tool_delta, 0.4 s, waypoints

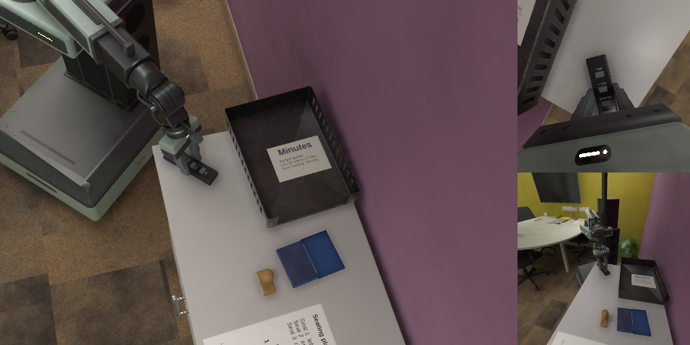R -91 1554 846, 19 97 -12, -53 0 -85, 41. Camera 1579, 5 88 47, 100 -6 0

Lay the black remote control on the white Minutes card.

R519501417500500500490
